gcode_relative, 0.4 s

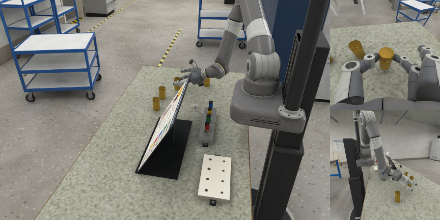R 509 -326 80, 87 -17 -45, -19 -98 0, 33, tips 0 -26 175, 30 95 176, 0 30 178, -30 94 177. Base. Camera 113 1167 854, 26 -80 -54, -95 -30 -2

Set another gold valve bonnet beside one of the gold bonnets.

G91 G1 X-0.4 Y0.4 Z-12.6 A-1.5 B-2.4 C0.1 S18.4
